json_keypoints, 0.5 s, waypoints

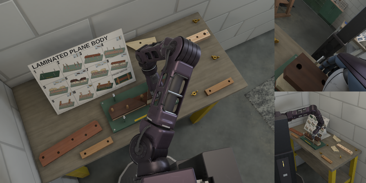R -45 -461 108, -2 -1 -100, -30 95 0, 67, tips 12 -1 105, 18 78 106, 3 78 105, -11 79 102, -23 79 90. Base. Camera 131 -69 1177, -8 -34 -94, -98 18 1
{"arm": {"points": [-42.3, -459.7, 228.2, -32.3, -502.1, 108.3, -58.0, -419.5, 108.1], "thumb": [12.2, -0.7, 104.5], "index": [17.7, 78.5, 105.5], "middle": [3.0, 78.5, 105.3], "ring": [-10.9, 78.9, 102.3], "little": [-23.2, 79.0, 90.3]}, "base": [0.0, 0.0, 0.000]}

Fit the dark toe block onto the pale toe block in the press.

{"arm": {"points": [-38.6, -459.0, 241.9, -30.0, -493.4, 122.0, -49.8, -425.9, 121.8], "thumb": [12.3, 10.6, 104.5], "index": [17.7, 68.5, 105.5], "middle": [3.0, 67.6, 105.3], "ring": [-10.9, 68.3, 102.3], "little": [-23.2, 69.7, 91.4]}, "base": [-0.1, -0.1, 0.000]}
